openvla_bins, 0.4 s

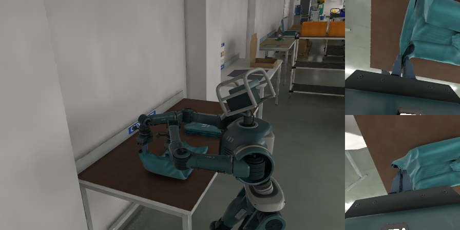R -165 222 1749, -4 92 40, 45 -34 82, 5. L -3 246 1673, -3 92 40, 45 -34 83, 8. Base. Camera 1829, -5 -93 -37

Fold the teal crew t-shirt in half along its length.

130 125 130 96 122 144 0 128 125 128 128 128 128 19 128 128 128
